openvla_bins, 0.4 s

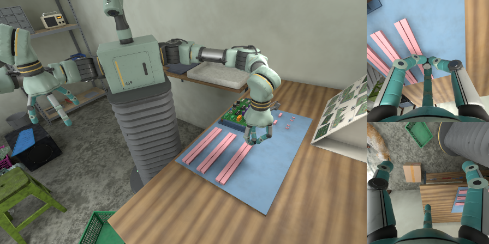R -430 -28 640, 12 80 59, 95 -26 16, 142, tips 0 -82 147, 71 41 147, -71 41 147. L 273 68 698, 12 80 59, 85 22 -47, 11, tips 0 10 146, 12 -5 145, -15 -9 147. Base. Camera 624, -12 -80 -59

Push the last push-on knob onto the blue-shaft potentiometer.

128 128 128 128 128 128 255 128 128 128 128 128 128 128 128 128 122 78 196 128 128 128 1 128 128 128 128 127 128 128 128 128 128 128 128
